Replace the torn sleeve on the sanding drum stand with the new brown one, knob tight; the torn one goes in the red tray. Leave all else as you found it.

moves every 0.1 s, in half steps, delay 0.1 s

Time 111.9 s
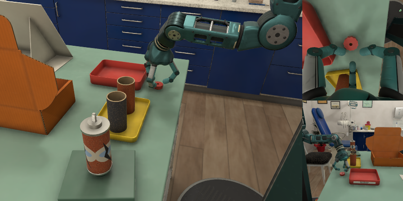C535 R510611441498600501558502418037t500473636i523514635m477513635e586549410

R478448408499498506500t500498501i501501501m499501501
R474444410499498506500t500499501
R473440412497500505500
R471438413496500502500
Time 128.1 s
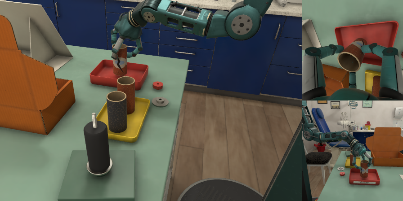C535 R475595466466593517559535427050t500467644i529517644m471517644e565546418

R500524500i487497495m512495496
R500516500i487497495m512495496
Ri487497495m513495496
R500502500i487497495m513495496
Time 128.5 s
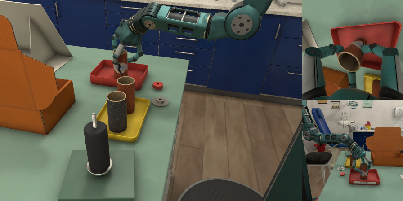C535 R475600466466593517559535427050t500467644i529517644m471517644e565546418

Ri487497495m513495495
R500500500499500497500i487497495m513495495
Ri487497495m513495495
R498500499500500500500i487497495m513495495
Ri487497495m513495495
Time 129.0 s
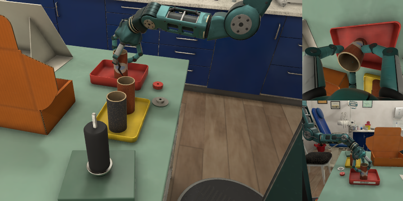C535 R475600466467593517559534427050t500467644i529517644m471517644e565546418

R500500500i487497495m513495495
Rt500504499i490498497m510496497
R500500500500502500500t500501499i497499499m503499499
R500500500499504502500t500500501i500500501m500500501
R500500500499504502500t500500501i501501502m499500502
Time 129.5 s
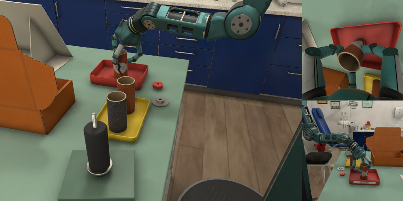C535 R475600466467593517559534427051t500467644i529517644m470517644e565546418

Rt500499503i501501503m499501503
Rt500499503i502501504m499501504
Rt500493508i505503507m495503507
Rt500489506i508505505m492504506
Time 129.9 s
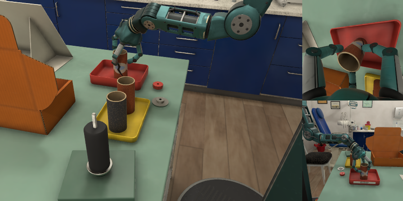C535 R475600466467593517557534425056t500465647i532518648m468518647e565546418

hold
Rt500494500
R500498500t500498500m499501500
R500490500
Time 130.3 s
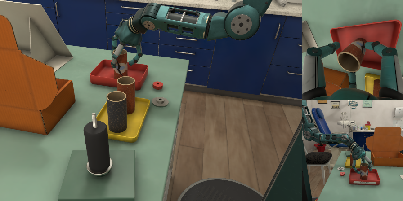C535 R475600466467593517557534425074t500454653i539523653m461523653e565546418

R500476500
R500456500
R502442501
R500446500
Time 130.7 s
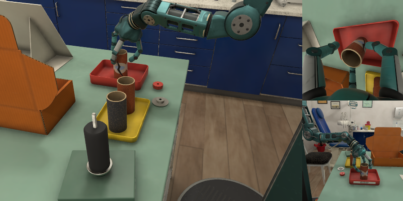C535 R475595466467593517557535425075t500453653i539523653m460523653e565546418

R502460497500498500500
R506474482502494501500
R512482468503488502500
R520482447506478506500
